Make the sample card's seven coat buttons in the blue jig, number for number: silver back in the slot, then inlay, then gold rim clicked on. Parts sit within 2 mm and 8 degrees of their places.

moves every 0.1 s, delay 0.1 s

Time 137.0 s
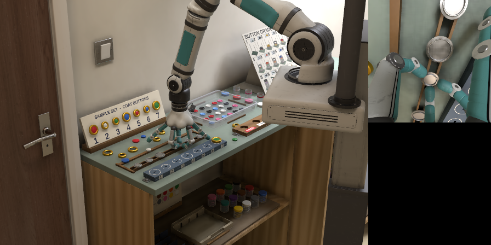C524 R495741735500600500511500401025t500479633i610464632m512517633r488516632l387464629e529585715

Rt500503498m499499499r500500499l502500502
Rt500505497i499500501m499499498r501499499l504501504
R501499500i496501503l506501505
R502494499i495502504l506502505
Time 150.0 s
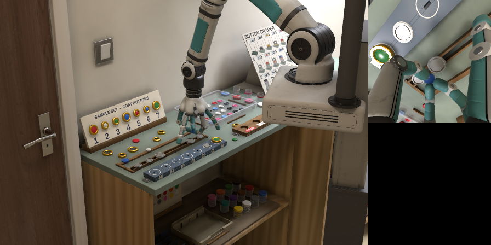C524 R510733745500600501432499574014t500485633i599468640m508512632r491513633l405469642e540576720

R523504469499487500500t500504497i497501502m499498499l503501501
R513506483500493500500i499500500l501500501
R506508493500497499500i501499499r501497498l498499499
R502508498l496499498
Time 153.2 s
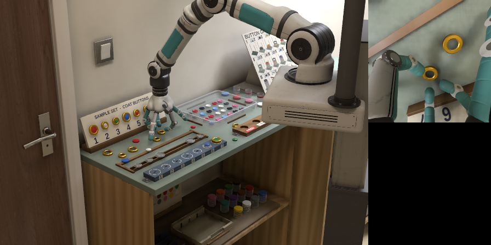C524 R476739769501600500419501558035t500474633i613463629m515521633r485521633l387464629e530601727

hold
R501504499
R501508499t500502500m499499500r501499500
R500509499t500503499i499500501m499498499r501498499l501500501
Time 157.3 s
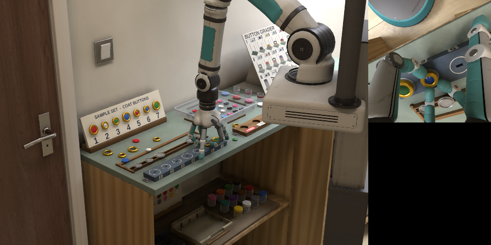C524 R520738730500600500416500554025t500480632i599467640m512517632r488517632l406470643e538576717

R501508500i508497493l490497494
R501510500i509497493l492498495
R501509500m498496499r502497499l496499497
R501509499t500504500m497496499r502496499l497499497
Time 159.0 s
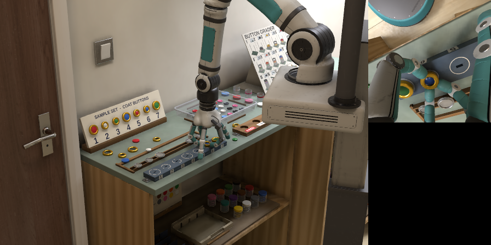C524 R520738730500600500416500554024t500480632i604466636m512516632r488516631l401468640e538576717

Ri494502504m497496498r502497499l506502503
Rt500505496i493502504m498496498r502498499l505502502
hold
Rm498497498l502501501
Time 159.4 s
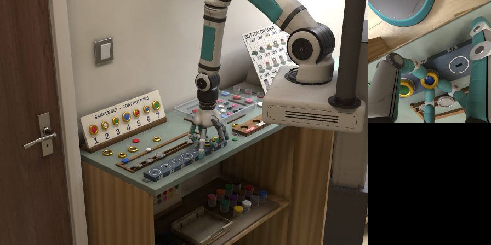C524 R520738730500600500416500554024t500480632i597469642m512517632r488516632l409470644e538576717

Rt500505497i496501502r501498499
R501500501
Rt500504497l499500500
Ri499500500
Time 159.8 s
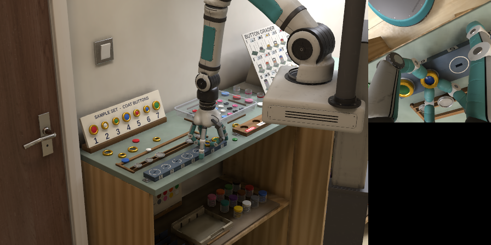C524 R520738730500600500416500554025t500480632i591470644m512517633r487516632l411471645e538576717

R501500500r502499499l498499499
Ri501500499
Ri502500499
R501499500m499497498r501498499l499500499
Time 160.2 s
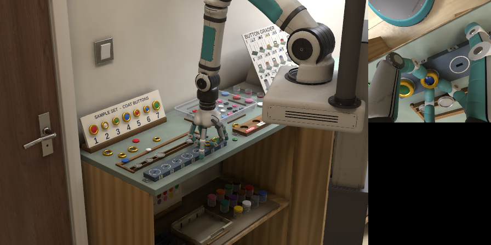C524 R520738730500600500416500554025t500480632i590471645m512517633r488517633l409471644e538576717

R501498499
hold
Ri501499500m498497499l499499500
Rt500502499m499499500r501499500l499500500
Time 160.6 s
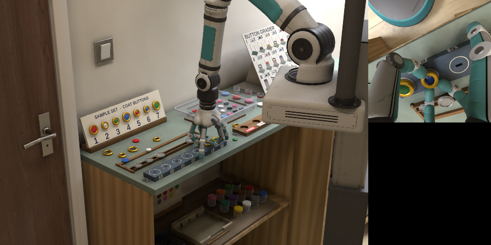C524 R520738730500600500416500554025t500480632i592471644m513517632r487517633l408470643e538575717

Rt500499500i499500500m500500501r500501500l501500500
Rm500500499
Rt500499500m501501499r499501500
Rt500499500r499501500
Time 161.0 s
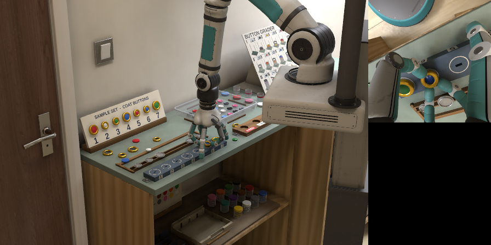C524 R520738730500600500416500554026t500479632i592470644m513517633r487517633l408470643e538575717

Rt500497500m502502500r499502500
Rt500496500i502500499m502503500r498503500l498500500
Ri509497495l490497495
Ri515495491l486495492
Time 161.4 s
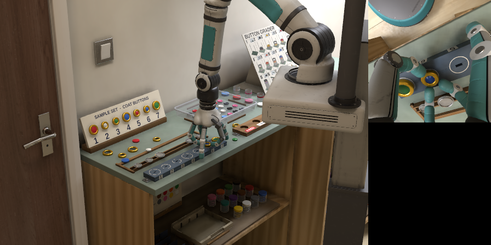C524 R520738730500600500416500554030t500477632i591470644m514519632r486519633l409470643e538575717

Ri515495490l486495490
Ri512496491l489496491
Rt500499501l493498494
Ri505499496l495499496
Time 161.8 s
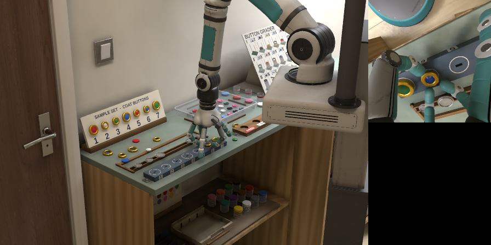C524 R520738730500600500416500554035t500475632i606466635m516521632r485521633l394465635e538575717

Rl497499498
hold
hold
R501500500
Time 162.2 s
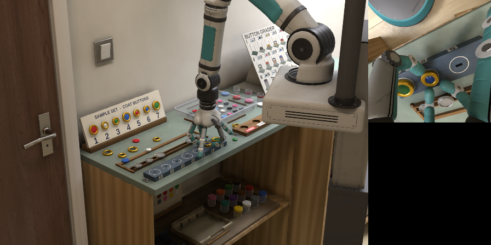C524 R520738730500600500416500554036t500474633i613464629m516521632r485521633l388463630e538575717

R500501500i500499500l499500499
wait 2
Rt500501500r501499500
Rt500504500m497497500r503496500
Rt500505500m497496500
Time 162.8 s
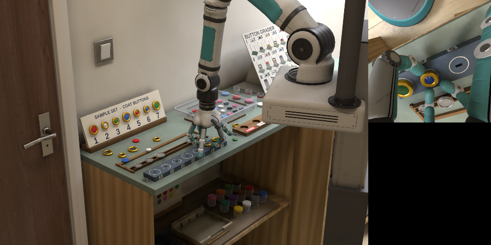C524 R520738730500600500416500554035t500474633i612463630m516521632r485521633l389464631e538576717

Rt500505500m497496500r504496500
Rt500505500m497496500r504495499
Rt500499500m497496500r500499499
Rt500506496m497496497r504495496l499500499
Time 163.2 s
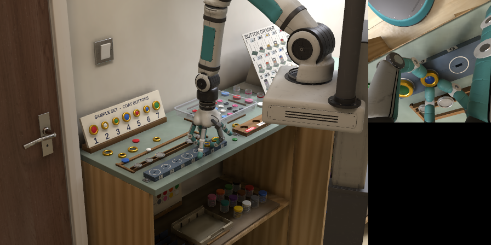C524 R520738730500600500416500554026t500479633i612463630m513517633r488517634l389464631e538576717

Rt500508494i498501502m496495495r505494495l501500501
Rt500506496i497501503m498497497r503496497l502500502
Rt500504497m499498498r502497498
Rt500504498
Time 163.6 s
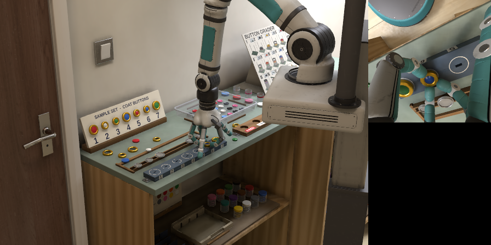C524 R520738730500600500416500554024t500479633i611464631m512516632r488516633l390464632e538576717

hold
hold
R501502500
R501505500
R501507500
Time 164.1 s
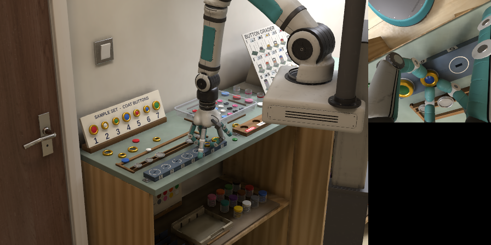C524 R520738730500600500416500554024t500479633i609464632m512516632r488516633l391464633e537576717

R501510500r501496499
R501511500t500505498m498498500
R501509500t500505498m497497499r503495498
Rt500506498
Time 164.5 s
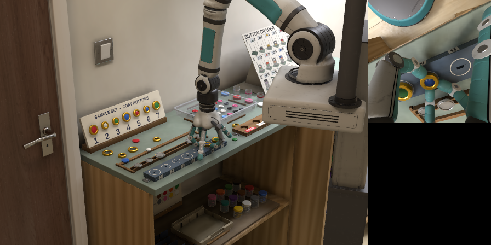C524 R520740730500600500416500554025t500479631i609464632m512516631r488517631l391464633e537577718

Ri499501501m496496498r504494498
hold
Rt500507498m496495498l501501501
Rt500508497i499500501r504493497
hold
Rt500509496m495494497r505492497l501500501
R501504500
R501500500t500507497m496495497r504494497
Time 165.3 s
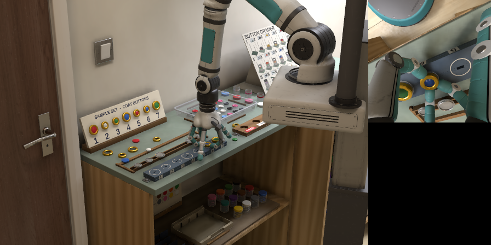C524 R520740730500600500416500554025t500479631i608465634m512516631r488517631l392465634e537578718

R501499500t500502499m499498499r502498499
R501499500t500500499m500500499r500500499l499500500
Rt500499499m501501499r499501499
hold
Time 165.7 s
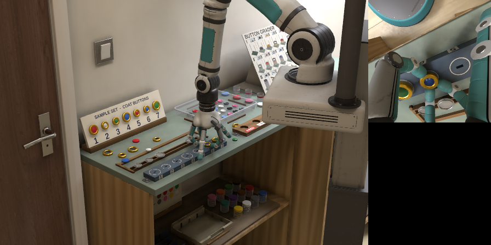C524 R520739730500600500416500554027t500478632i607465634m513517631r488517632l393465634e537577718

Rt500499500m501501500r499501500
Rt500498499m501501500r499501500
Rm501501500r499501500
hold
R501498500t500499501i503499498m501502501r499501501l497499497
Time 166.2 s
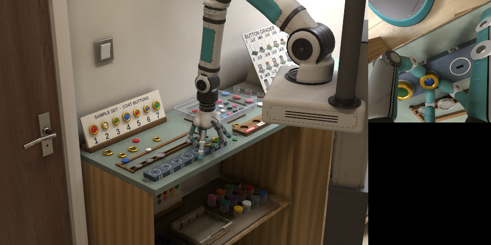C524 R520739730500600500416500554030t500476631i607465634m514518631r487519631l393465635e537577718

R501497500i504499496r498501501l496499496
Rt500499502i504499496r498501501
Rr499501501l493498494
Rt500501501i505498496m499500501r501499501l494498495
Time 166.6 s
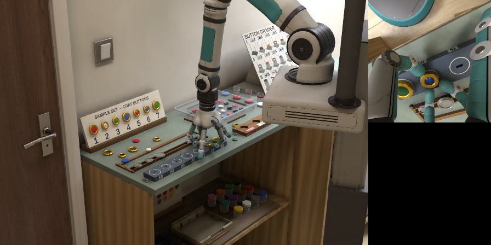C524 R520739730500600500416500554034t500475632i608465634m515520632r485520632l393466634e537576718

Rt500505500m497497501r503496500
Rt500505500
Rt500505500m497496500r503496500
Rt500500499m500499500r501500500
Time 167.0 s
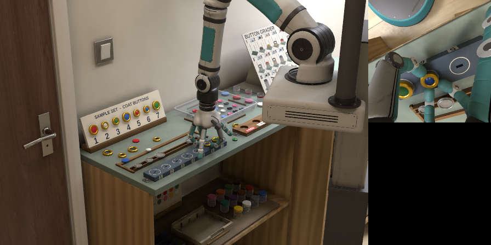C524 R520739730500600500416500554027t500478633i612463630m513518633r487517633l388464630e537576718

Rt500508493i498501502m495493494r505493494l502500501
Rt500517486i494502505m490486487r510486487l504501504
Rt500522481m487482482r513482482l506502505
Rt500520484i494502505m488483485l506502505
